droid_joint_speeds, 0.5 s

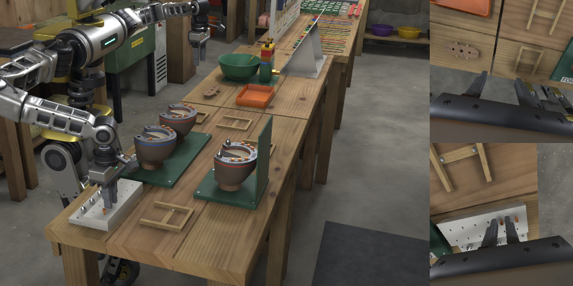R joints 71 94 -91 114 -97 71 23, 310 -444 916, 0 0 -100, -5 -100 0, 17. L joints 138 95 -124 125 -86 103 28, 300 390 1063, 0 0 -100, -7 -100 0, 60. Torso joints 467. Base. Camera 864 -1457 1653, -23 87 -44, 96 27 2

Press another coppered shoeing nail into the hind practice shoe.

[0.02, 0.02, 0.04, 0.02, 0.02, 0.06, -0.01, 1.00, 0.00, 0.00, 0.00, 0.00, 0.00, 0.00, 0.00, 0.46, 0.000, 0.000, 0.000, 0.000]
